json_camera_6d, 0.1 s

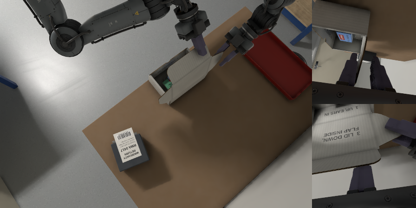R 156 -179 753, 43 71 56, 79 -59 14, 0. L 245 -171 857, -62 62 48, 62 77 -19, 29. Base. Camera 939, 0 -24 -97
{"right": {"position": [0.156, -0.179, 0.753], "rotation": [-0.432, -0.380, 0.818, 0.792, -0.593, 0.143], "gripper": 0.000}, "left": {"position": [0.245, -0.171, 0.857], "rotation": [0.486, -0.181, 0.855, 0.615, 0.766, -0.187], "gripper": 0.029}, "base": [0.000, 0.000, 0.000]}

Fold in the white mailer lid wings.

{"right": {"position": [0.152, -0.176, 0.785], "rotation": [-0.436, -0.379, 0.816, 0.792, -0.592, 0.148], "gripper": 0.000}, "left": {"position": [0.245, -0.171, 0.857], "rotation": [0.489, -0.177, 0.854, 0.608, 0.771, -0.189], "gripper": 0.023}, "base": [0.000, 0.000, 0.000]}
